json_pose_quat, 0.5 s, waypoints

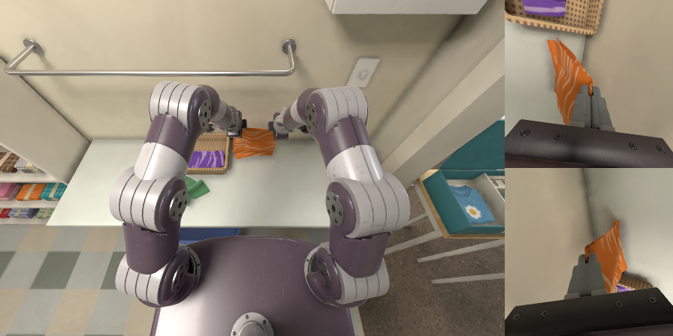R 609 -99 237, 57 6 -82, -82 -1 -57, 2. L 614 58 243, 58 -10 -81, 81 1 58, 5. Base. Head 0 57. Camera 13 0 875, 54 0 -84, 0 -100 0
{"right": {"position": [0.609, -0.099, 0.237], "rotation": [0.234, -0.684, 0.664, -0.192], "gripper": 0.002}, "left": {"position": [0.614, 0.058, 0.243], "rotation": [0.249, 0.681, 0.664, 0.182], "gripper": 0.005}, "base": [0.000, 0.000, 0.000], "head": [0.002, 1.001]}

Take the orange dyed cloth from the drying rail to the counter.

{"right": {"position": [0.491, -0.099, 0.174], "rotation": [0.118, -0.704, 0.694, -0.091], "gripper": 0.003}, "left": {"position": [0.495, 0.058, 0.177], "rotation": [0.130, 0.698, 0.699, 0.084]}}
